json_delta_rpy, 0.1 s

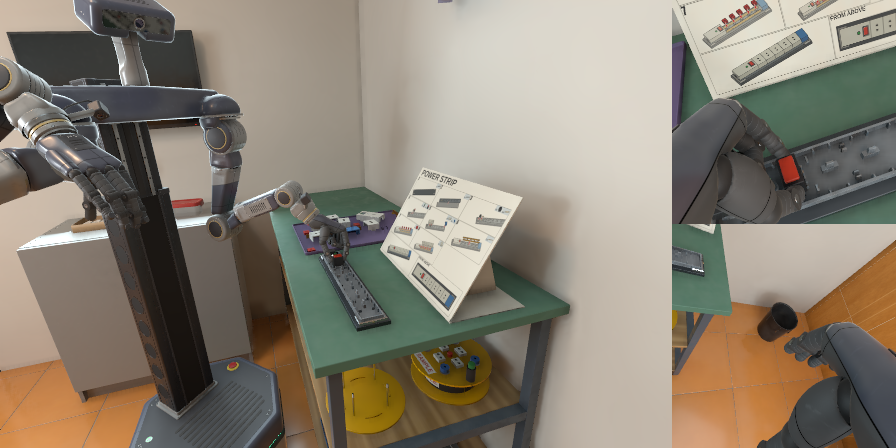R 321 -261 313, 0 0 -100, 98 17 0, 96, tips 15 -12 123, 21 106 124, 4 106 125, -13 107 122, -28 104 102. L 441 238 44, 29 -30 -91, -67 -74 3, 14, tips 14 -27 124, 15 -66 125, 6 -45 63, -10 -43 56, -22 -42 51. Base. Camera 911 -516 454, -50 80 -33, 86 51 -6

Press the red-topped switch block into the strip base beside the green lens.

{"right": {"position": {"x": -0.3, "y": -0.1, "z": 0.1}}, "left": {"position": {"x": -0.2, "y": -1.0, "z": -1.9}, "grip": 0.00, "thumb": {"thumb_x": 1.0, "thumb_y": -8.0, "thumb_z": -6.0}, "index": {"index_x": 2.0, "index_y": 8.0, "index_z": -6.0}}}
